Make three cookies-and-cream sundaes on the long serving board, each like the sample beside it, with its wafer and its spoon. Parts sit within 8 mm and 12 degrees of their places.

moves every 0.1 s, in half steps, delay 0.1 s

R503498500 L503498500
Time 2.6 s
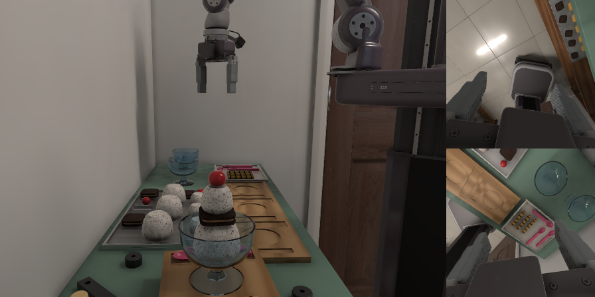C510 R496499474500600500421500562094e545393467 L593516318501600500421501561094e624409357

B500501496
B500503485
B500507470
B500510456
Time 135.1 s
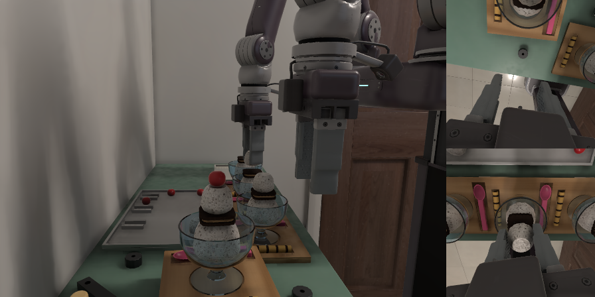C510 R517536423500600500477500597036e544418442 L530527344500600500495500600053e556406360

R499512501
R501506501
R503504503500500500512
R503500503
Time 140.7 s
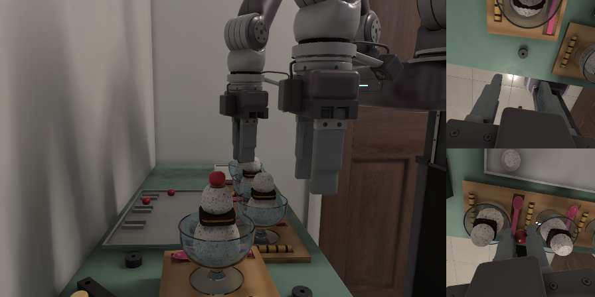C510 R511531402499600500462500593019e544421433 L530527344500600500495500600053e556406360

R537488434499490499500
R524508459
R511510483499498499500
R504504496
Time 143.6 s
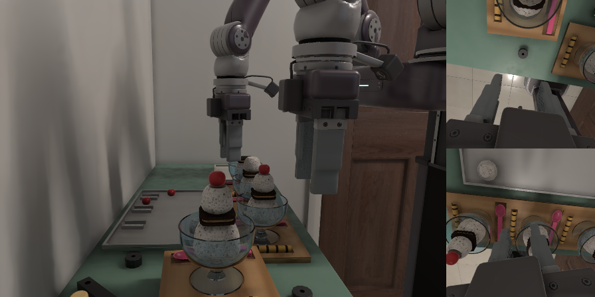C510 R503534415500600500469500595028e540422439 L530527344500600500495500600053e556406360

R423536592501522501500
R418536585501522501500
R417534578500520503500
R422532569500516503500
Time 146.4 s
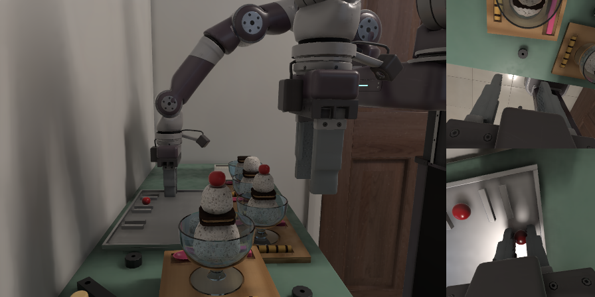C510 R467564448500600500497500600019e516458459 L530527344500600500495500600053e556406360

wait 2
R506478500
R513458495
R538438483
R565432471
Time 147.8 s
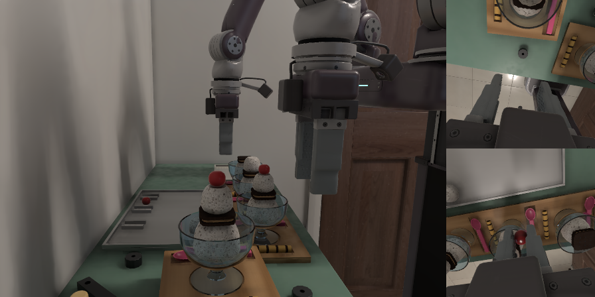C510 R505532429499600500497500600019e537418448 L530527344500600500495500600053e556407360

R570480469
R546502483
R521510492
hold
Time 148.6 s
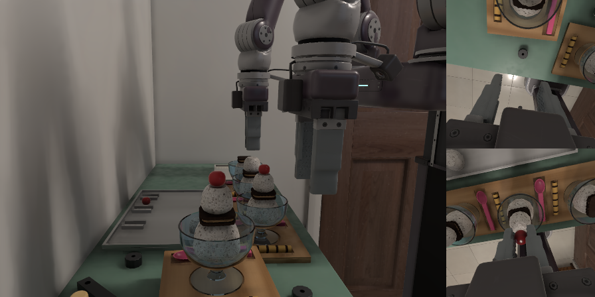C510 R517529423500600500497500600019e546413444 L530527344500600500495500600053e556407360

R503520500
R501510501
R501504501
R503502503499500501512
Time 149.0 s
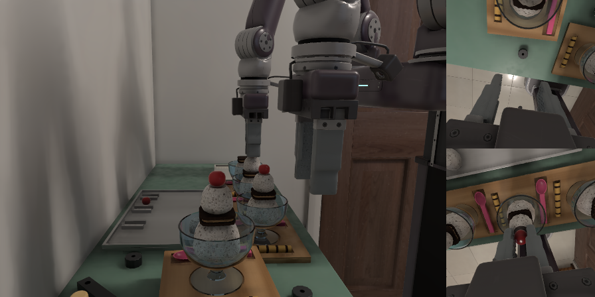C510 R517533422500600500497500600019e545415443 L529527344500600500495500600053e556407360

R501502501
R501500501
hold
hold
hold
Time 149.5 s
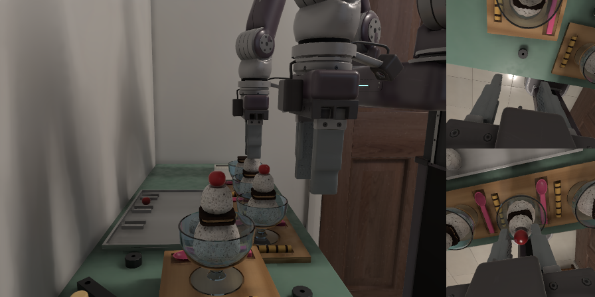C510 R517533422500600500497500600031e545416443 L530527344500600500495500600053e556407360

R503476503 L494504521500498500500
R503456508 L485512543500494500500
R501452540 L469522569500490500500
R501464575 L457528588500486500493
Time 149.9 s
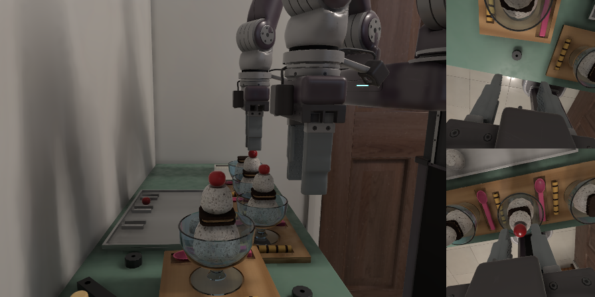C510 R517528424500600499497501600031e547412444 L527529350500600500493500600053e554407362

R504482605 L446534600500482500500
R506494623 L439536601501480501500
R508500630 L431536597501478501500
R508504630 L426536592501476501500
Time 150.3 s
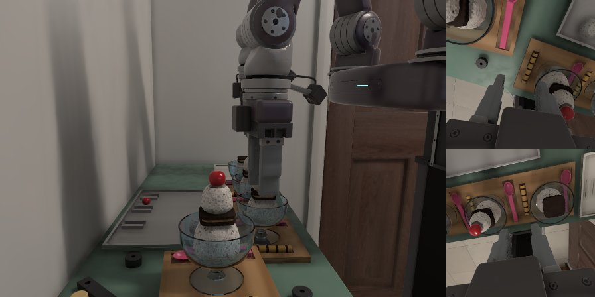C510 R518524445500600499497501600031e548406457 L515537369501600499480501598046e544414373

R508504630 L422536584503478503500
R506506631 L423532574503480503500
R506504631 L436524555501484501500
R508506630 L452518537501490501500
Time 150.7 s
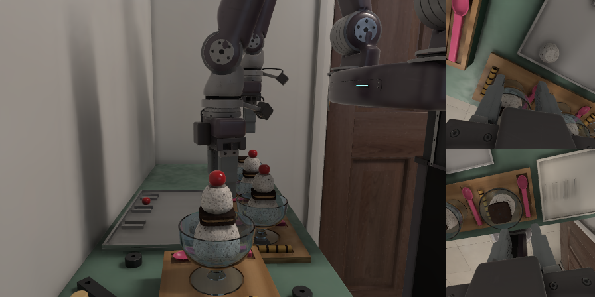C510 R519526472500600498497502600031e547404472 L500544385500600499465501594046e533424384

R508504627 L457522528501492501500
R507504619 L459530527501492501500
R505504595 L468538520
R504502566 L481540512501496501500
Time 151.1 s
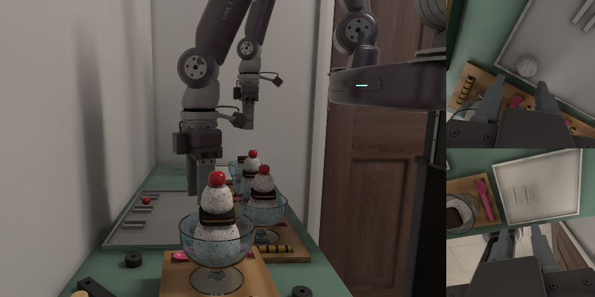C510 R520527497500600499497501600031e547405488 L490550391501600500460501591046e528432388

R504500534 L493526505
hold
hold
hold
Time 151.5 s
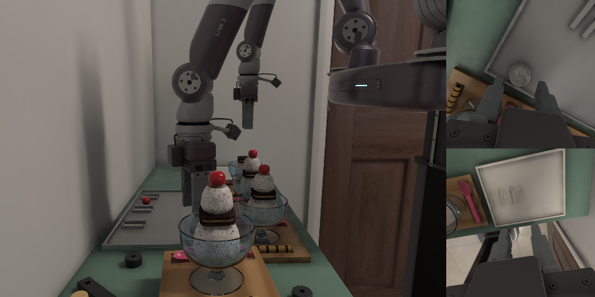C510 R521527503500600499497500600031e547406493 L489555392501600500458500591046e526437389

hold
hold
R499500499 L500498497
L501498496
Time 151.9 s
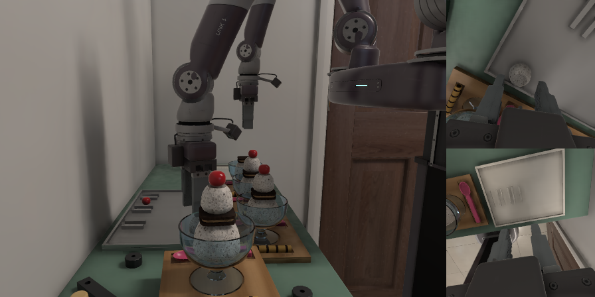C510 R520527503500600500497500600031e547406493 L489555392500600500458500591046e526437389

R500498497
hold
hold
hold
L501516501
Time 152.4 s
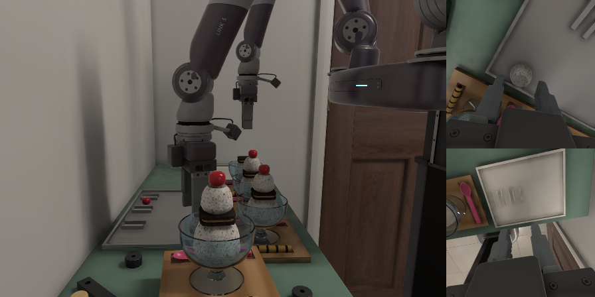C510 R520527503500600500497500600031e547406493 L489554392500600500458500591046e526437389

L501534501
L501544499
L501540499
L501528499
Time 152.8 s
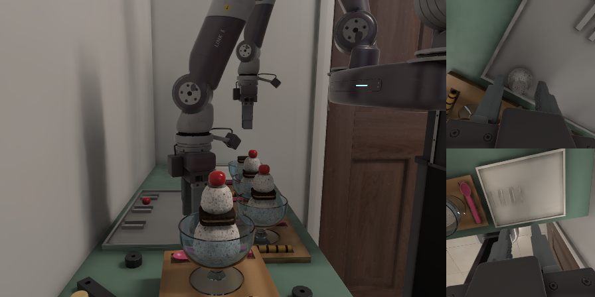C510 R520527503500600500497500600031e547406493 L489560392501600500458500591046e524442389

L501512499
L503502500
hold
hold
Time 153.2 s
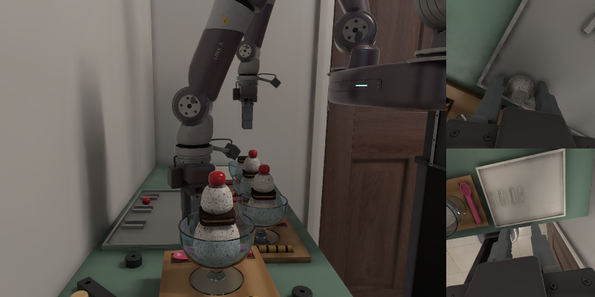C510 R520527503500600500497500600031e547406493 L489564392500600500458500591046e523446389

L501498499500500500488
hold
hold
hold
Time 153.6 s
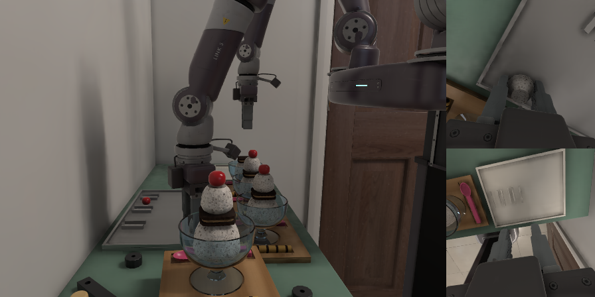C510 R520527503500600500497500600031e547406493 L489564392500600500458500591036e523446389

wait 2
L503478500
L506458508501502501500
L517440535501508501500
L529434563500514500500
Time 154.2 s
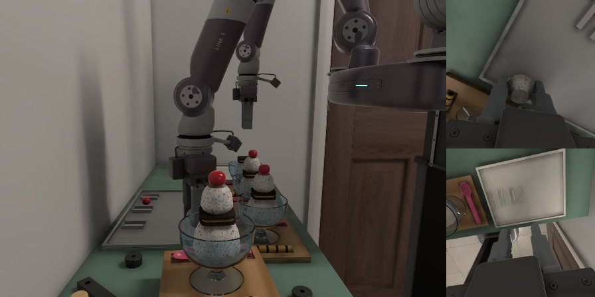C510 R520527503500600500497500600031e547406493 L489559393500600501459499591036e524442389

L540438586499522499500
L545448599499528499500
L546456606500530500500
L548458607501532499500
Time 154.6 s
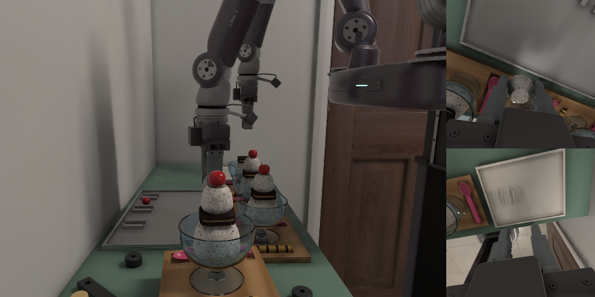C510 R520527503500600500497500600031e547406493 L497547411500600499475500597036e531431400

L546460606501534499500
L548460607501534499500
L548462607501532499500
L549464606501530499500
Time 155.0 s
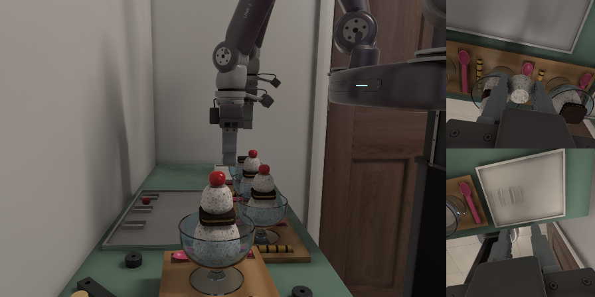C510 R520527503500600500497500600031e547406493 L505540430499600499495501600036e539424413

L546470603503526500500
L543480595503522500500
L534500572501514499500
L521514544501506499500
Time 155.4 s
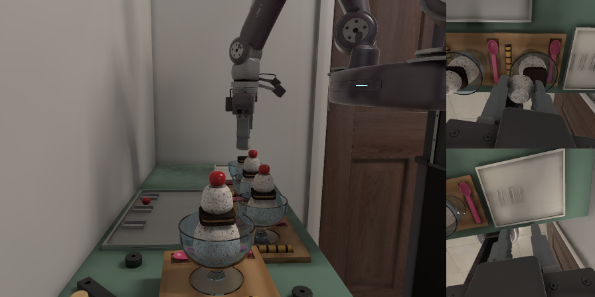C510 R520527503500600500497500600031e547406493 L514534451499600500514500599036e547422423

L509516519501502499500
L503506506
hold
hold
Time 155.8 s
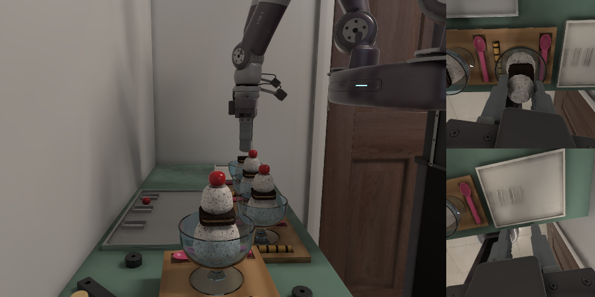C510 R520527503500600500497500600031e547406493 L516537457500600500517500599036e548425427

hold
hold
L501512499
L501524499
L501522499
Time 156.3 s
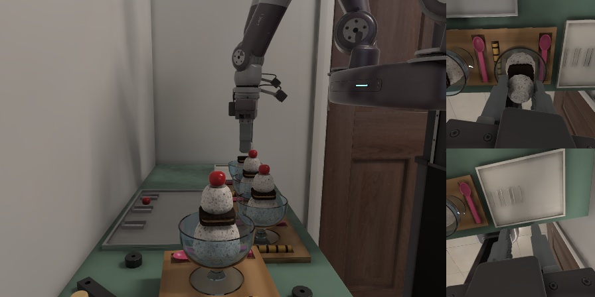C510 R520527503500600500497500600031e547406493 L517538458500600500517500599036e548425427

L501510499500500500512
hold
hold
hold
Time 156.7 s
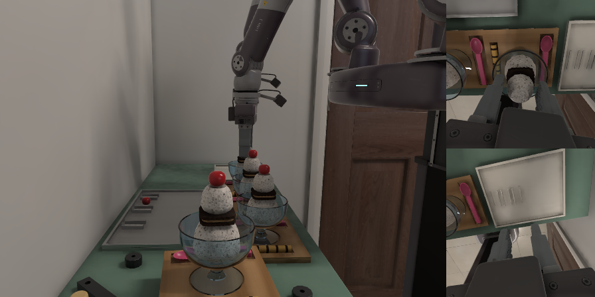C510 R520527503500600500497500600031e547406493 L516541458500600500517500599048e547428428

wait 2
L503478497
L500458497
L487452491500498503500
L465462481500494506491
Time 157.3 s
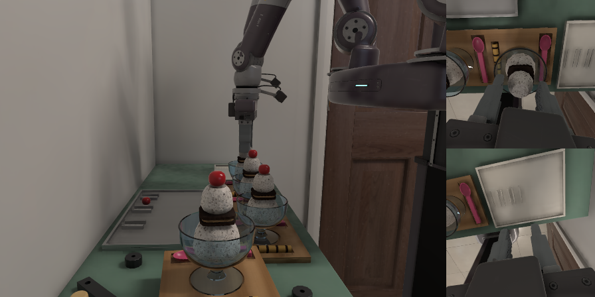C510 R520527503500600500497500600031e547406493 L516538458500600500517500599048e548424427

L434486468502486510500
L405510458502478515491
L391528450501470523500
L388534448500466527496
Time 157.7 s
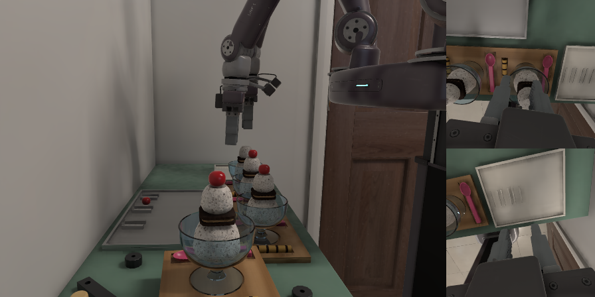C510 R520527503500600500497500600031e547406493 L507533453495600501510500599030e544424423

L391534447497464530500
L391532447495462531500
L391534447494462530500
L392536446494464527500
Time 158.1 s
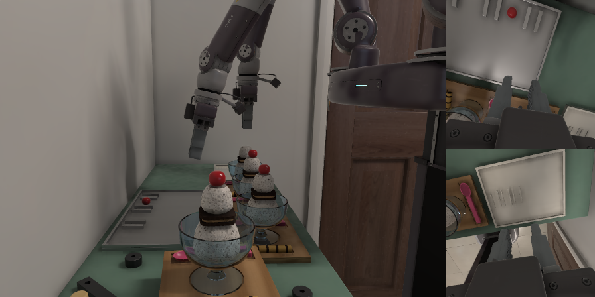C510 R520527503500600500497500600031e547406493 L481541442476597495483500598026e536434419

L399542450494470524500
L411546455494476521500
L439544468495484514500
L468538481497492509500
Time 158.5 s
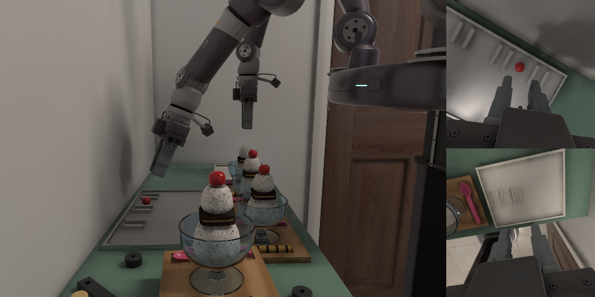C510 R520527503500600500497500600031e547406493 L462548433464592486463500593026e528451417

L488522492
hold
hold
hold
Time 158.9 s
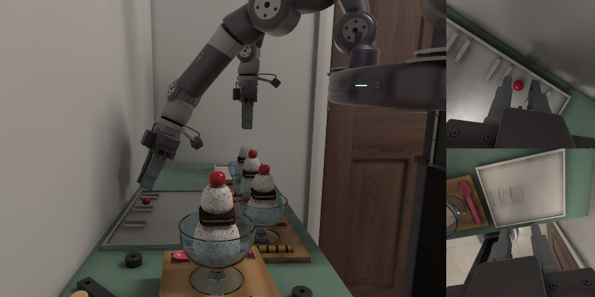C510 R520527503500600500497500600031e547406493 L455555430461590482458500591026e527459416

L501510499
L501522501
L503536500
L503540500
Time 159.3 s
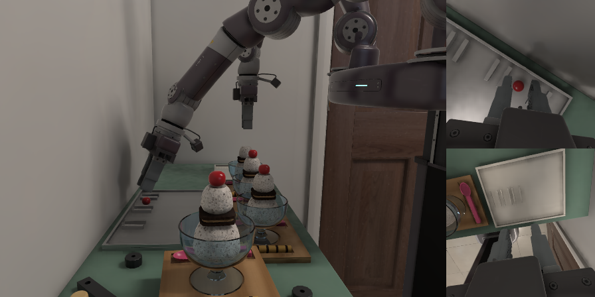C510 R520527503500600500497500600031e547406493 L455557430461590482458500591026e527461417

L503530497
L501512499
L501502499
hold
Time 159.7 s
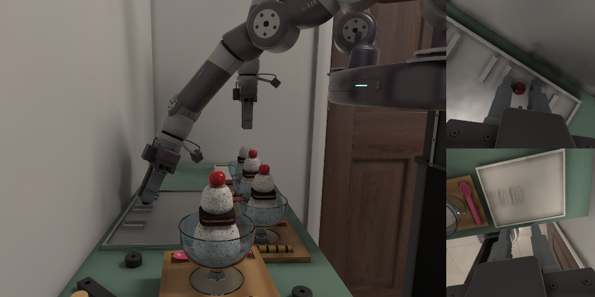C510 R520527503500600500497500600031e547406493 L455563430461590482458500591026e527467417

hold
L501498499500500500491
hold
L503498497
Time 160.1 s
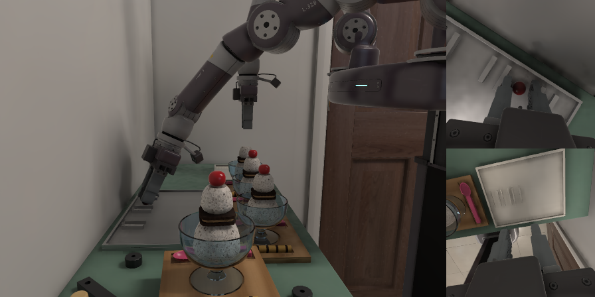C510 R520527503500600500497500600031e547406493 L455564430461590482458500591019e527468417

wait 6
L503498497
hold
hold
hold
R516490509500500500513 L510476501
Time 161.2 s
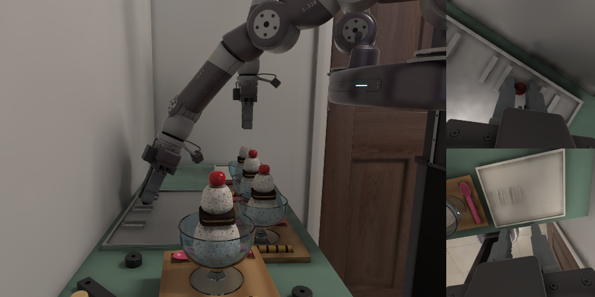C510 R520527503500600500497500600031e547406493 L455564430461590482458500591018e527467417

R535480524500502500540 L521456506
R555468543500506500540 L549440521500502503500
R571462555500510500528 L580438534500504500500
R579456562500510500500 L602438543500506500500
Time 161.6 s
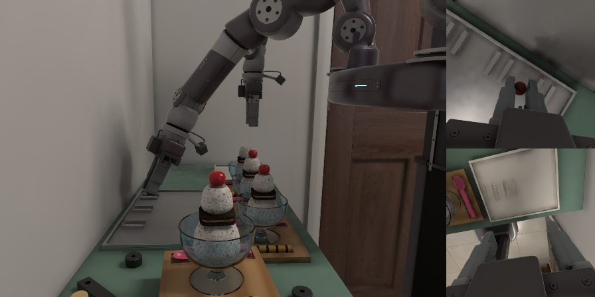C510 R526524508500600500499500600075e552403496 L460557432460590482459500591018e529458418

R577458561501510499500 L609442547499508499500
R561466546 L612446547499508499500
R542476531501504499500 L609448547500508497500
R522486518 L611448548500510497500
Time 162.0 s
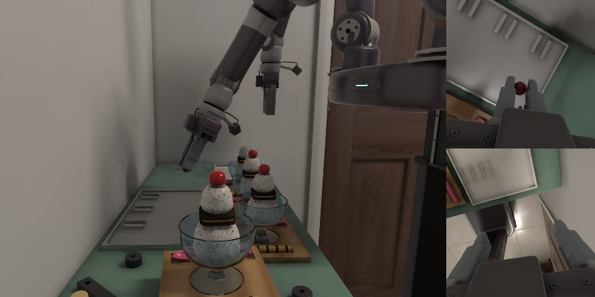C510 R541516520499600499505501600094e565397499 L481545442458590484464500593018e542441423

L612448547500510497500
L611450545500508500500
L602454543
R503498497 L580462534500504497500
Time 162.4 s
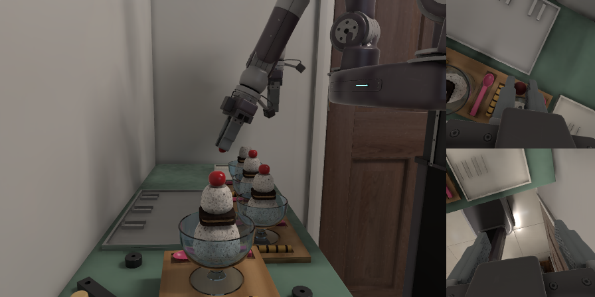C510 R543515522500600500506500600094e567396500 L503534451457590487470499596018e557429425

L556474522
L532486510
hold
L503498500
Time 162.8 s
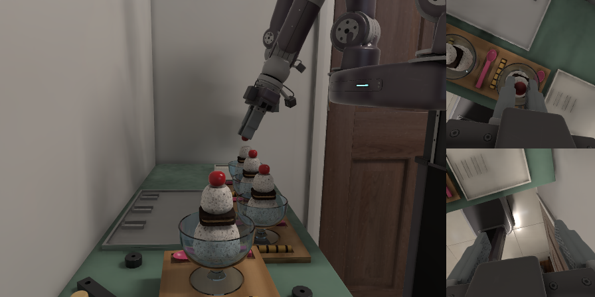C510 R543515522500600500506500600094e567396500 L515529457458590488472500596018e565423427

hold
hold
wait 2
R503498497
hold
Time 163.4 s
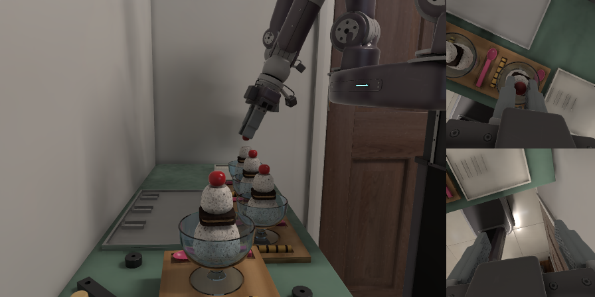C510 R543515522500600500506500600094e567396500 L516529457458590488472500596018e565423427

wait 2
L501512499
L500522500
L500520500
L501510499
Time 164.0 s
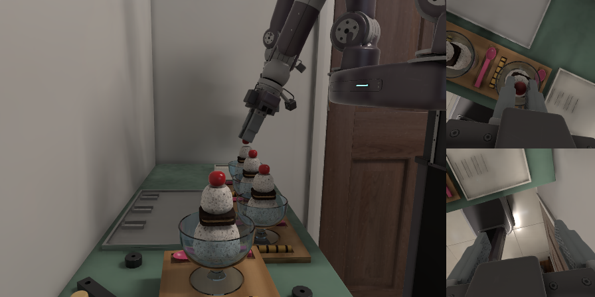C510 R543514522500600500506500600094e567396500 L515532457458590488472500596018e564425427

L501504499
L503504497500500500512
hold
hold
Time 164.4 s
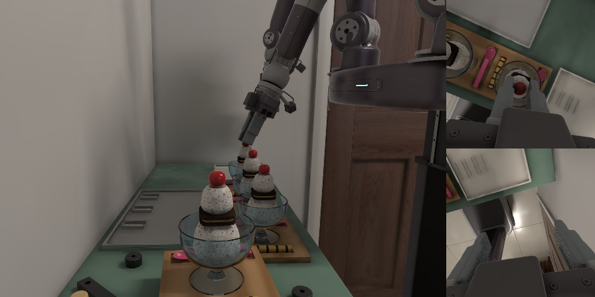C510 R543514522500600500506500600094e567396500 L516533457458590488472500596030e564426428

hold
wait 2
L501478499
L500458494500500500509
L492446473501500499500
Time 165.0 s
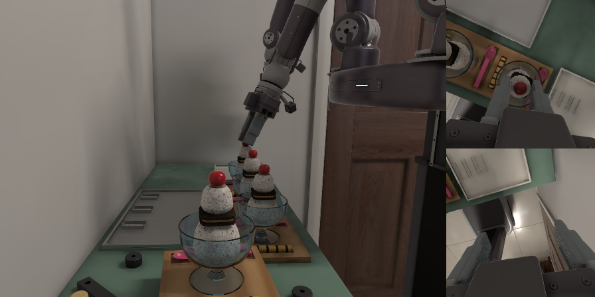C510 R543515522500600500506500600094e567396500 L516532457458590488472500596030e564426428

L482448445501500496534
L470458418503500491500
L464468398504500487524
R500498497 L462476388505500483500
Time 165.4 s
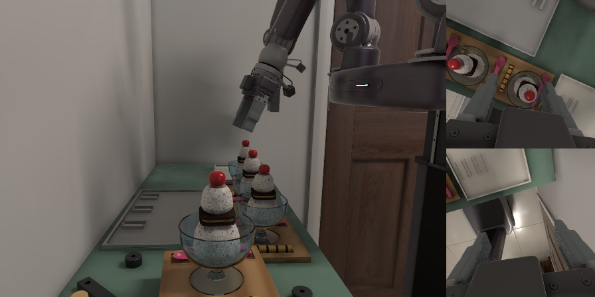C510 R543515522500600500506500600094e567396500 L512522448461592489472500596064e564416419

L460480387505500480506
L460482387505500480500
L460482387503500479500
L462480385503498479500
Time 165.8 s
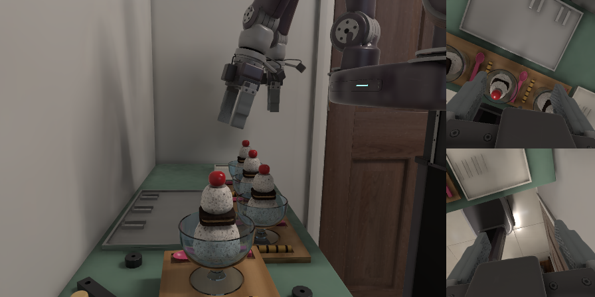C510 R543514522500600500506500600094e567396500 L504517425474596494473499596094e557408406

L462480385505498480500
L462480385505500480500
L460480387505500480500
L462480391504500484500
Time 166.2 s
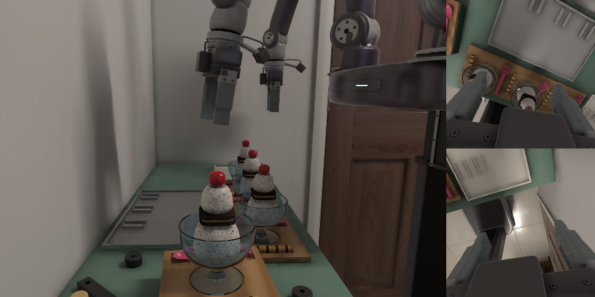C510 R543515522500600500506500600094e567396500 L496513402489599497472499596094e548405393

L464480398504500487500
L474486419501500490500
L482490443500500494500
L490494469
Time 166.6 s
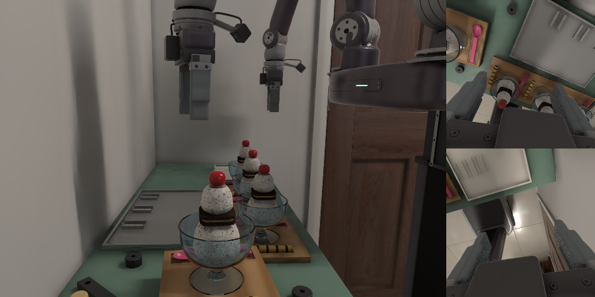C510 R543514522500600500506500600094e567396500 L488510382499600501472499596094e542407382

hold
hold
hold
hold
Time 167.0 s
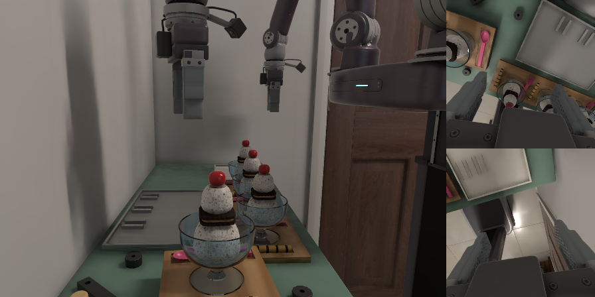C510 R543514522500600500506500600094e567396500 L487509379500600500472500596094e541408381

hold
L500498500
hold
hold
hold
